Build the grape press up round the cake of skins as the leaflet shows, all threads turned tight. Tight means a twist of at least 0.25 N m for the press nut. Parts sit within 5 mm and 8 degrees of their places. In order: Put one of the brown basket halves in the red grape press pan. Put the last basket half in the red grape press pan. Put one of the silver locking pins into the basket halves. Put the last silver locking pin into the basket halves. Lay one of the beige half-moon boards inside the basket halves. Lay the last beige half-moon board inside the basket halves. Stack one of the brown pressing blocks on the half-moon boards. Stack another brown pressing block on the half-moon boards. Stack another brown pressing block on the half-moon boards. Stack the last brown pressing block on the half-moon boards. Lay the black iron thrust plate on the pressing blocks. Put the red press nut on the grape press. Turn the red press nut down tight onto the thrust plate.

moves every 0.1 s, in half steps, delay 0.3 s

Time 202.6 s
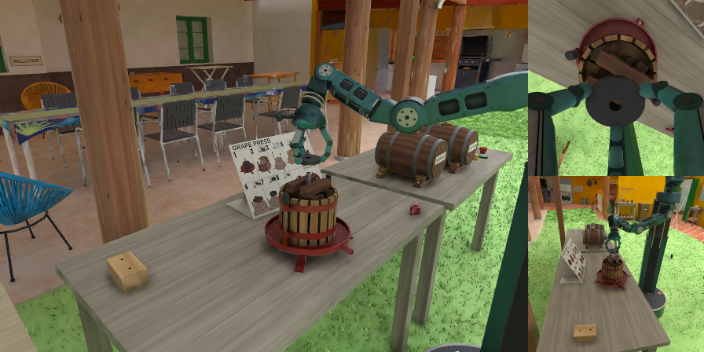C520 R530579511500600500571500571071t500456652i537521652m461522652e597545494

Ri461479481m541480483
R500496498i461479481m541480483
Ri461479481m541480483
R500498500i461479481m541481483
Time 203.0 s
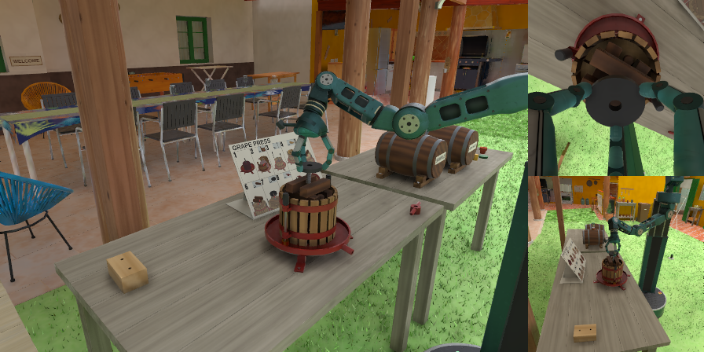C520 R531584511500600500571500570071t500456652i537521652m461522652e599549494

R500502500i461479481m541481483
R500506500i461479481m541481483
R500510500i461479481m541481483
R500510500i461479481m541481483
R500508500i461479481m541481483
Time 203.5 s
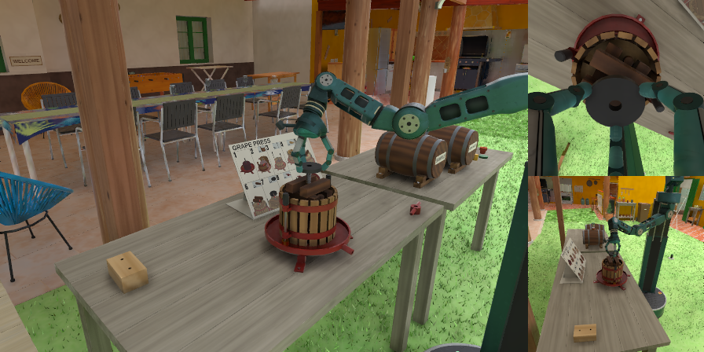C520 R531585511500600500571500570071t500456652i537521652m461522652e598548494

R502508500i461479481m541481483
R502508500i461479481m541481483
R502510500i461479481m541481483
R500510500i461479481m541481483
